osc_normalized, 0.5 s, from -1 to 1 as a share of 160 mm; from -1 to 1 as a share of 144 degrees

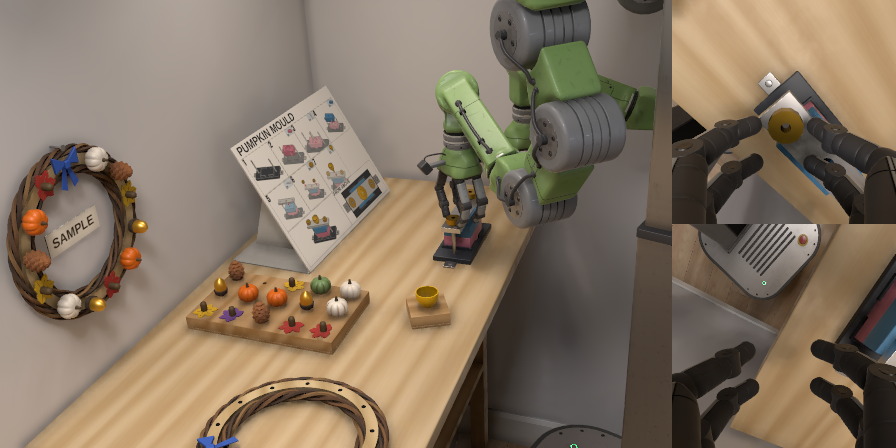R 271 -118 105, 0 0 -100, 69 72 0, 46, tips 18 -31 147, 18 31 147, -18 31 146, -18 -31 147. L 326 48 97, 0 0 -100, 90 -43 0, 37, tips 18 26 147, 18 -27 146, -18 -26 146, -18 26 146. Base. Camera -492 1274 818, 62 -65 -44, -75 -65 -9

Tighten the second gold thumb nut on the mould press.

[0.000, 0.000, 0.000, 0.000, 0.000, 0.000, 0.27, 0.000, 0.000, 0.000, 0.000, 0.000, 0.000, 0.000, 0.000, 0.000, 0.000, 0.000, 0.000, 0.113, 0.021, -0.004, 0.001, 0.000, 0.426, 0.42, 0.000, 0.000, 0.000, 0.000, 0.000, 0.000, 0.000, 0.000, 0.000, 0.000, 0.000, 0.000, 0.000, 0.000, 0.000]
